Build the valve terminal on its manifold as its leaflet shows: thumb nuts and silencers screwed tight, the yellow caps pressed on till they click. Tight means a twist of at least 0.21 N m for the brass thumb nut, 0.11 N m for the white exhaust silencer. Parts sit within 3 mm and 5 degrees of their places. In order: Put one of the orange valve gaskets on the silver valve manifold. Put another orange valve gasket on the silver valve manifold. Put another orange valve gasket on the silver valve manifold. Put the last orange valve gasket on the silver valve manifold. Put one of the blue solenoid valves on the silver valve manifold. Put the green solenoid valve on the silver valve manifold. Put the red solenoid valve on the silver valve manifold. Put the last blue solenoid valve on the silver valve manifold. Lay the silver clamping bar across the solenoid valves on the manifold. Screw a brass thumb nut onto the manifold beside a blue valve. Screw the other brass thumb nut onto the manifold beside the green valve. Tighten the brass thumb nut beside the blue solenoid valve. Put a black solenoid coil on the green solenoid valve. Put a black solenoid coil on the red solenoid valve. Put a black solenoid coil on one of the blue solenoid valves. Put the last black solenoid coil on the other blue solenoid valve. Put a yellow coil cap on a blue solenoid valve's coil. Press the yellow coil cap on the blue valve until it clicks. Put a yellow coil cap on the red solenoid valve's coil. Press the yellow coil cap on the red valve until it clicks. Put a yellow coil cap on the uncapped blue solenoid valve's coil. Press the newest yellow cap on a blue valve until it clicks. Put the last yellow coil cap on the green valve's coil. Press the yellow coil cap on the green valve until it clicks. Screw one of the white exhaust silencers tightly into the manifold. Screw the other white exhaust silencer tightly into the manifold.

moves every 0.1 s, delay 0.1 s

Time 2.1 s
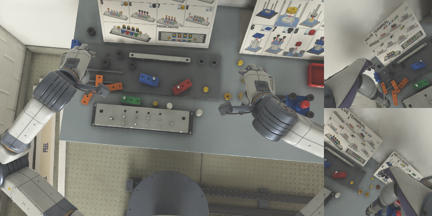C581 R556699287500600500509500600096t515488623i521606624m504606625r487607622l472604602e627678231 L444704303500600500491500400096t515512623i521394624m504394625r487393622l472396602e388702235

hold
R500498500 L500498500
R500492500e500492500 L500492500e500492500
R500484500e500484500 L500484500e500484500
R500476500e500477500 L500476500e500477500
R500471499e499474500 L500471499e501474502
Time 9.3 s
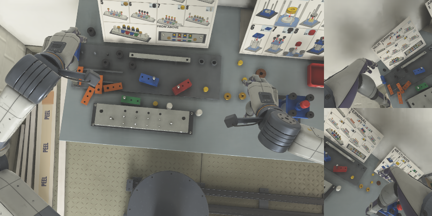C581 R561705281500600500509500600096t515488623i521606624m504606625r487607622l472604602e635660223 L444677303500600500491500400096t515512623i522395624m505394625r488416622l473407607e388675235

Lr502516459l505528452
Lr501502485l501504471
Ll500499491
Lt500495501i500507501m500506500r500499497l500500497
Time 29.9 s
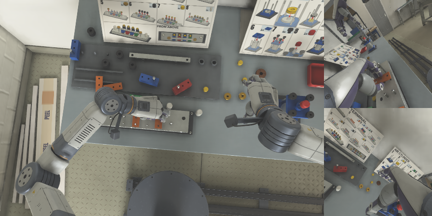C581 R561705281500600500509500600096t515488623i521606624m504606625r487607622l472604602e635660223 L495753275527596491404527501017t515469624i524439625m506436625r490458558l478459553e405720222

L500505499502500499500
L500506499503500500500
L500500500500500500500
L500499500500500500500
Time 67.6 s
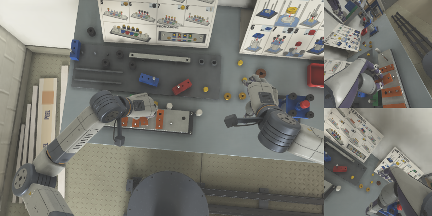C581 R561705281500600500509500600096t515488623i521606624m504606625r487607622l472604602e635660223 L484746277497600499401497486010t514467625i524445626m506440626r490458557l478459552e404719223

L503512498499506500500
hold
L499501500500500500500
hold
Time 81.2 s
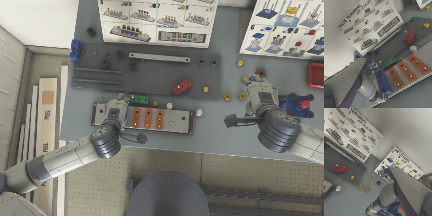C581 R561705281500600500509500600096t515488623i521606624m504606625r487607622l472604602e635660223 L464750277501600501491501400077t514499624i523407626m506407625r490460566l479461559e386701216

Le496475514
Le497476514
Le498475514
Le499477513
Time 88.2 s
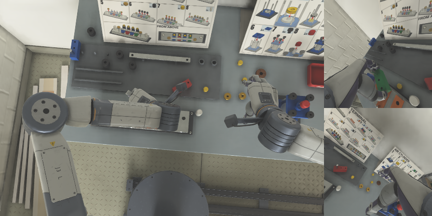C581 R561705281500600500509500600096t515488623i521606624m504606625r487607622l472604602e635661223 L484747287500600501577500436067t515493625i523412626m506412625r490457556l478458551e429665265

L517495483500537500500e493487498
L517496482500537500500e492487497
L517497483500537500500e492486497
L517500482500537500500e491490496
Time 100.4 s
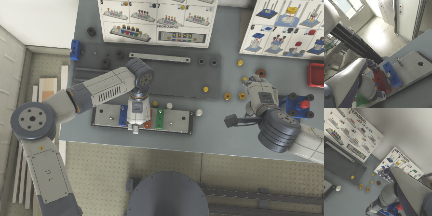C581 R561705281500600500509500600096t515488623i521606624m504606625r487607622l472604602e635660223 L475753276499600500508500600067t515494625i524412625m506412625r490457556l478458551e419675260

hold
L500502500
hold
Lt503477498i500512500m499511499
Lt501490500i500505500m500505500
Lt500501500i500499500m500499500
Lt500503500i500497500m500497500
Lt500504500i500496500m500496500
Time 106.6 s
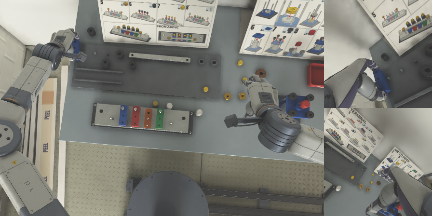C581 R561705281500600500509500600096t515488623i521606624m504606625r487607622l472604602e635660223 L414761343500600500492500400067t515493625i523412625m506412625r490460561l479461556e400672249

Ll500500498
L500496499
L500488499m500512499r500499497l500499498
L504475496501506500500
L511462490500514500500
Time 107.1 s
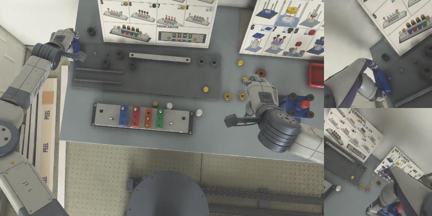C581 R561705281500600500509500600096t515488623i521606624m504606625r487607622l472604602e635660223 L414759343500600500492500400067t515494625i523412625m506412625r490459558l479460553e400671248

L518460482500523500500r499499499l500499499
L524467476500531500500
L528478473500536499500e485501485
L530486472500539499500r500499499l500499499
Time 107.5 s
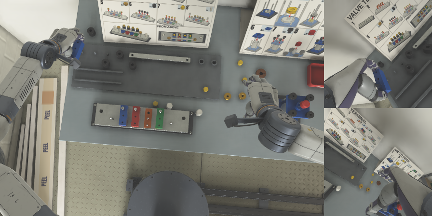C581 R561705281500600500509500600096t515488623i521606624m504606625r487607622l472604602e635660223 L421745335499600500461500408067t515494625i523412625m506412625r490458557l478459552e392666242

L530490472500538499500
L531491471499538500500
L531490471499538500500
L531490471499539499500e505503506
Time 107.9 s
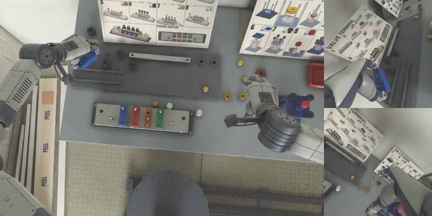C581 R561705281500600500509500600096t515488623i521606624m504606625r487607622l472604602e635660223 L433741325499600500421499438067t515494625i523412625m506412625r490458556l478458551e389669238

L530491472500539499500e506501506
L530491472500539499500e509500511
L531491471499538500500
L531491471499538500500
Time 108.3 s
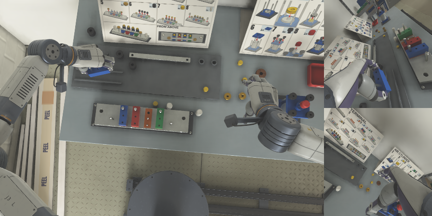C581 R561705281500600500509500600096t515488623i521606624m504606625r487607622l472604602e635660223 L444738314500600501401500485067t515494625i523412625m506412625r490458556l478458551e391669240

L530490472499538500500
L530491471499538500500
L530491471499538500500e518496517
L531490471499538500500
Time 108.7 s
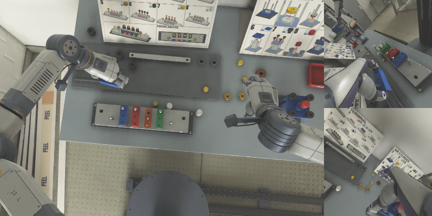C581 R561705281500600500509500600096t515488623i521606624m504606625r487607622l472604602e635660223 L456734303500600501406499534067t515494625i523412625m506412625r490458556l478458551e396670245

L530490472499538500500
L530491472499538500500
L529491472500538500500e524494518
L530490471500538500500
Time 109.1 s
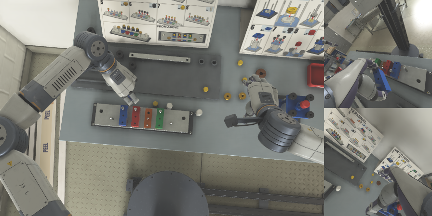C581 R561705281500600500509500600096t515488623i521606624m504606625r487607622l472604602e635660223 L467731293500600500434500575067t515494625i523412625m506412625r490458556l478458551e403668251

L530491471500537500500
L530495471499537501500
L528504474500536501500
L525518476499533500500e530506514
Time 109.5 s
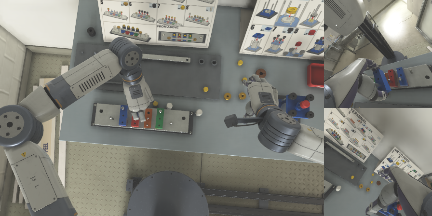C581 R561705281500600500509500600096t515488623i521606624m504606625r487607622l472604602e635660223 L479728282500600501479499598067t515494625i523412625m506412625r490458556l478458551e413667258

L519531481499525500500e525512510
L511540488499514500500e520516507
L505539495500506500500
L501532499500502500500
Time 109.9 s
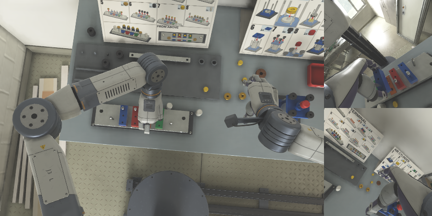C581 R561705281500600500509500600096t515488623i521606624m504606625r487607622l472604602e635660223 L485740275500600500508500600067t515494625i523412625m506412625r490458556l478458551e423671262

L500520500
hold
hold
hold
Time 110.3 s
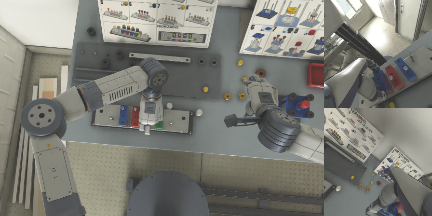C581 R561705281500600500509500600096t515488623i521606624m504606625r487607622l472604602e635660223 L485747275500600500510500600067t515494625i523412625m506412625r490458556l478458551e425676263

L500500500
L500500500
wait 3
L501501500500500499500
L501503501500500498500
L501505501500500498500
L500505500
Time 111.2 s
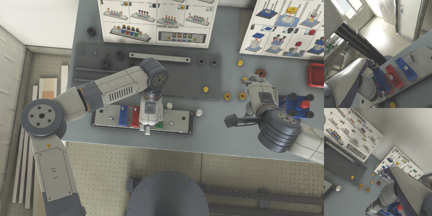C581 R561705281500600500509500600096t515488623i521606624m504606625r487607622l472604602e635660223 L486748275501600500509500600067t515494625i523412625m506412625r490458556l478458551e425676262

L500505500
L500505500
L500506500
L500506500
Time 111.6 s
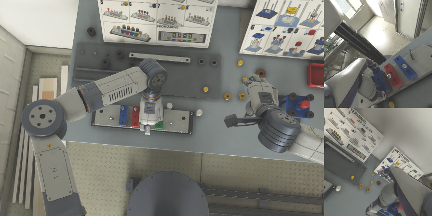C581 R561705281500600500509500600096t515488623i521606624m504606625r487607622l472604602e635660223 L486750275502600500510500600067t515494625i523412625m506412625r490458556l478458551e425677262

L500506500
L500505500
L500505500
L500504500
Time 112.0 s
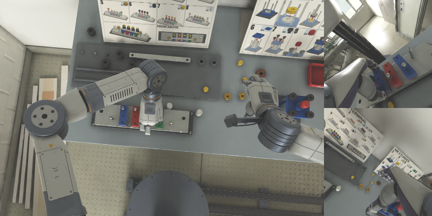C581 R561705281500600500509500600096t515488623i521606624m504606625r487607622l472604602e635660223 L486753275502600500509500600067t515494625i523412625m506412625r490458556l478458551e425679262

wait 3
Lt500488499i500506500m500506499
Lt500501500i500501500m500501500
L500501500t500502500i500498500m500498500
Lt500504500i500496500m500496500
Lt500503500i500495500m500495500
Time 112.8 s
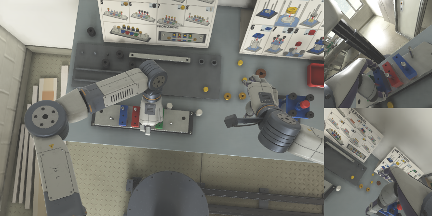C581 R561705281500600500509500600096t515488623i521606624m504606625r487607622l472604602e635660223 L486753275502600500509500600070t515496624i524411625m506411625r490458556l478458551e426679262

L500499500t500503500
L500493500r500500503l500502504
L500484501500499500500r500501504l500501503
L500468504500493500500r500502507l501502506e492483500
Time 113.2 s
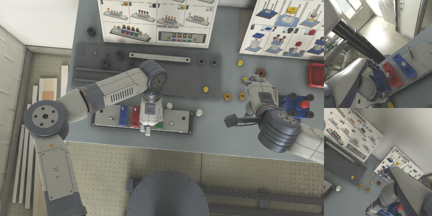C581 R561705281500600500509500600096t515488623i521606624m504606625r487607622l472604602e635660223 L486753275502600500510500600078t515499624i524407625m506407625r490458556l478458551e426679262

L501458509500486500500t500494500i500507500m500506500r500502508l501502506e490478500
L503460516500477500500t500488500i500513500m500512500e488481498
L504473520499469500500t500488500i500513500m500512500e489490497
L505487524499465500500t500489500i500513500m500512500e487497494
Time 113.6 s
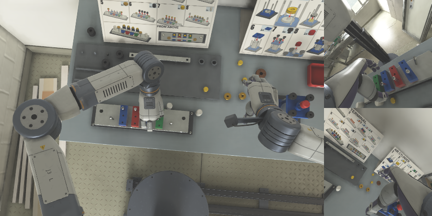C581 R561705281500600500509500600096t515488623i521606624m504606625r487607622l472604602e635660223 L486739278502600501493499600068t515495624i524413625m506412625r490460565l479461559e422672262

L504496525499463500500t500490500i500512500m500512500e489502495
L505501525500463500500t500490500i500511500m500512500e488503494
L505502524500463500500t500491500i500505500m500505500e488503494
L505503524500463499500t500497500i500503500m500504500e486501493
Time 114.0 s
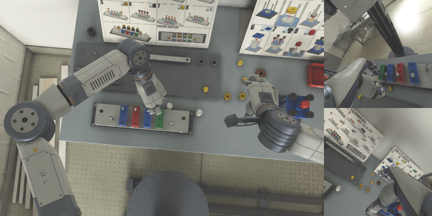C581 R561705281500600500509500600096t515488623i521606624m504606625r487607622l472604602e635660223 L488736288501600500448500585039t515482625i524429625m506427625r490460566l479461559e418672260

L504503524500464499500t500497500
L504503524500463500500i500502500m500503500
L505502524500464500500t500491498i500505499m500505499r500500498l500499498
L505503524500463500500t500497500i500501500m500501500r500500499l500499500e489495494
